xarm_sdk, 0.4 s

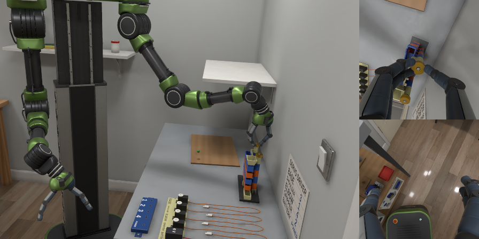R 488 -168 810, 50 0 -87, 0 -100 0, 126, tips 0 -88 137, 12 87 139, -12 87 139. L 533 647 1001, -3 -7 -100, 32 95 -8, 16, tips 0 17 144, 12 -16 146, -12 -16 146. Base. Camera 1577 -266 1556, -84 42 -33, 43 90 5
right.set_servo_cartesian([488.2, -168.0, 809.9, 179.7, -29.9, 0.2])
right.set_gripper_position(850)
right.move_thumb(0.0, -88.1, 137.5)
right.move_index(11.5, 86.5, 138.7)
right.move_middle(-11.5, 87.1, 138.6)
left.set_servo_cartesian([532.8, 646.7, 1000.9, -175.4, -0.3, 161.5])
left.set_gripper_position(110)
left.move_thumb(0.0, 17.4, 144.4)
left.move_index(11.5, -15.5, 145.9)
left.move_middle(-11.5, -16.5, 145.9)
base.move(0.0, 0.0, 0.0)

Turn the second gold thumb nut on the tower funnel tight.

right.set_servo_cartesian([488.2, -168.1, 809.9, 179.7, -29.9, 0.2])
right.move_thumb(0.0, -88.5, 137.2)
right.move_index(11.5, 86.7, 139.0)
right.move_middle(-11.5, 87.6, 137.9)
left.set_servo_cartesian([533.9, 646.9, 1001.8, -176.4, 0.3, 143.6])
left.set_gripper_position(8)
left.move_thumb(0.0, 3.6, 139.4)
left.move_index(11.5, -6.6, 142.5)
left.move_middle(-11.5, -5.7, 142.5)
base.move(0.0, -0.1, 0.0)
